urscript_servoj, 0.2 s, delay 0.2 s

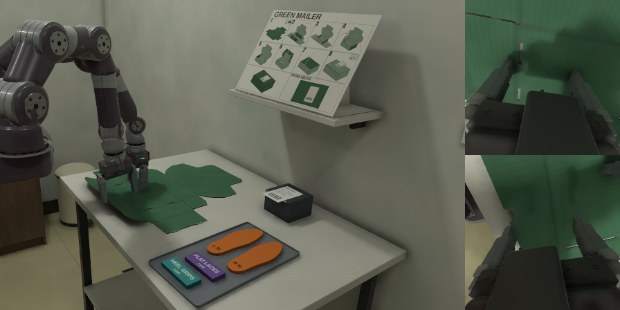R joints -30 34 47 92 -28 1 -33, 359 -20 44, 10 5 -99, 99 2 10, 94. L joints -12 51 41 63 0 24 13, 477 97 15, 1 0 -100, 2 -100 0, 94. Torso joints 765. Base. Camera -124 -1204 632, 59 73 -33, 79 -61 5
servoj([-0.5178, 0.5971, 0.8208, 1.5994, -0.4960, 0.0128, -0.5760]) # right
rq_move(0) # right
servoj([-0.2167, 0.8876, 0.7188, 1.1003, -0.0021, 0.4265, 0.2337]) # left
rq_move(0) # left
set_torso([0.765])
set_base([0.000, 0.000, 0.0000])

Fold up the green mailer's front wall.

servoj([-0.4706, 0.8547, 0.2175, 1.9522, -0.3998, -0.0119, -0.7146]) # right
servoj([-0.2166, 0.9153, 0.7217, 1.0865, 0.0006, 0.4153, 0.2093]) # left
set_torso([0.763])
